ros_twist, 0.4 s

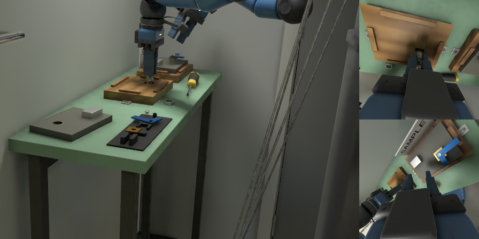R 391 -369 135, 45 16 -88, -59 -68 -43, 35. L 447 -167 61, 0 0 -100, -18 -98 0, 17. Base. Camera 275 1188 376, 5 -95 -32, -99 -8 6

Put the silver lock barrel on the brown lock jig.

right_twist: {linear: {x: 0.000, y: 0.000, z: 0.000}, angular: {x: 0.00, y: 0.00, z: 0.00}}
right_gripper: {position: 0.035}
left_twist: {linear: {x: 0.000, y: 0.001, z: -0.024}, angular: {x: 0.00, y: 0.00, z: 0.00}}
left_gripper: {position: 0.010}
cmd_vel: {linear: {x: 0.000, y: 0.000}, angular: {z: 0.000}}
